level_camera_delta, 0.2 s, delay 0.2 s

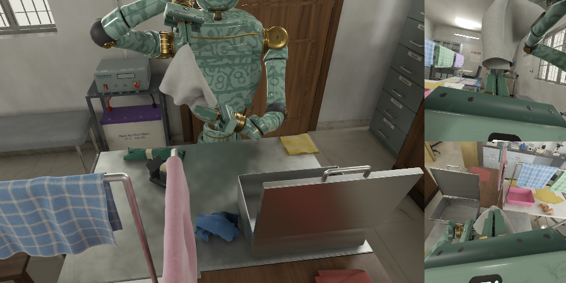R -81 259 833, 10 48 -87, -91 -31 -27, 2. L -59 457 802, -89 -44 -7, -11 6 99, 2. Base. Camera 769, -2 59 81, 100 3 0

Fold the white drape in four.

R487507474501494498501 L507486502528511495501 B500500500
